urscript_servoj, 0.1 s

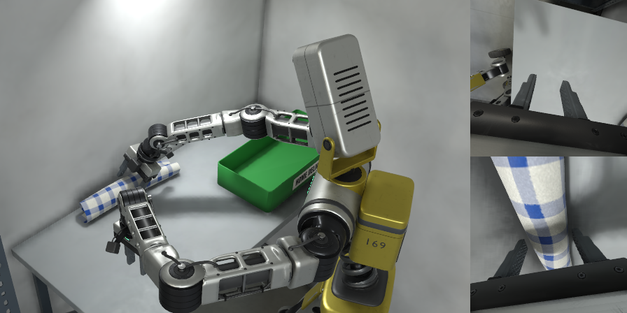R joints 81 15 -96 40 -94 50 -41, 696 -149 51, 45 14 -88, -84 39 -37, 75. L joints 94 44 -96 93 -87 87 -65, 482 215 132, 0 0 -100, 92 -39 0, 40. Torso joints 410. Base. Camera -32 1127 1262, 23 -76 -60, -94 -32 5
servoj([1.4120, 0.2611, -1.6746, 0.6960, -1.6488, 0.8775, -0.7221]) # right
rq_move(82) # right
servoj([1.6414, 0.7741, -1.6788, 1.6227, -1.5229, 1.5145, -1.1258]) # left
rq_move(161) # left
set_torso([0.410])
set_base([0.000, 0.000, 0.0000])

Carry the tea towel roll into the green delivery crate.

servoj([1.3734, 0.1916, -1.6508, 0.5502, -1.6182, 0.8568, -0.8165]) # right
rq_move(96) # right
set_base([0.000, 0.000, -0.0001])
